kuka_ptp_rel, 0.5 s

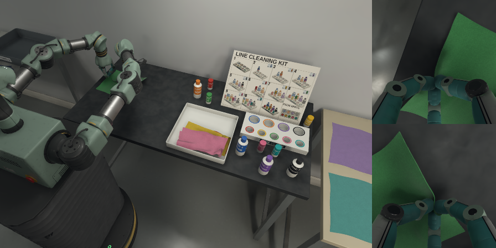R joints 97 6 -99 48 -120 108 -18, 650 -85 44, 5 -7 -100, -91 -42 -1, 2, tips 0 -8 145, 5 5 144, -9 6 144. L joints 102 5 -119 42 -95 96 -32, 671 117 45, 6 7 -100, 81 -58 1, 0, tips 0 8 144, 4 -3 143, -9 -5 143. Torso joints 241. Base. Camera -251 -732 946, 61 22 -76, 35 -94 0

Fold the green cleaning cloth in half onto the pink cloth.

R: PTP_REL {A1 0.78, A2 0.20, A3 -0.10, A4 0.49, A5 0.23, A6 0.66, A7 -0.11}
R: GRIP(0.0)
L: PTP_REL {A1 0.81, A2 0.09, A3 -0.05, A4 0.20, A5 0.11, A6 0.76, A7 -0.37}
L: GRIP(0.1)
